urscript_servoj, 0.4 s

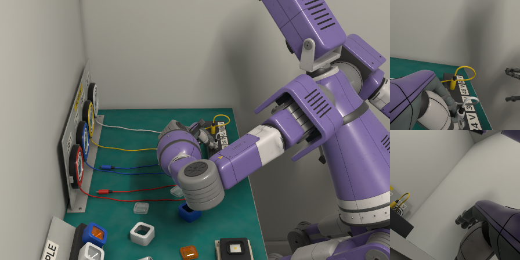R joints -29 13 -3 133 7 37 -3, 298 -161 23, 93 16 -34, 34 6 94, 96, tips 15 -12 123, 21 106 124, 4 106 125, -13 107 122. L joints 73 77 -54 123 124 -44 -6, 375 130 63, -42 -58 -70, -77 64 -6, 0, tips 17 -37 124, 16 -59 126, 7 -45 63, -10 -44 55. Torso joints 317. Base. Camera -412 1272 954, 52 -68 -52, -79 -61 2
servoj([-0.5041, 0.2344, -0.0457, 2.3296, 0.1297, 0.6398, -0.0552]) # right
rq_move(0) # right
set_thumb([0.015, -0.012, 0.123]) # right
set_index([0.021, 0.106, 0.124]) # right
set_middle([0.004, 0.106, 0.125]) # right
set_ring([-0.013, 0.107, 0.122]) # right
servoj([1.2656, 1.3429, -0.9378, 2.1413, 2.1583, -0.7663, -0.1095]) # left
rq_move(255) # left
set_thumb([0.017, -0.037, 0.124]) # left
set_index([0.016, -0.059, 0.126]) # left
set_middle([0.007, -0.045, 0.063]) # left
set_ring([-0.010, -0.044, 0.055]) # left
set_torso([0.317])
set_base([0.000, 0.000, 0.0000])

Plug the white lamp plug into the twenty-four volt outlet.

servoj([-0.5044, 0.2341, -0.0457, 2.3319, 0.1295, 0.6380, -0.0555]) # right
servoj([1.3502, 1.2065, -0.9720, 1.9894, 2.2232, -1.0134, -0.2908]) # left
set_thumb([0.017, -0.061, 0.113]) # left
set_index([0.021, -0.032, 0.114]) # left
set_base([0.000, 0.000, 0.0004])
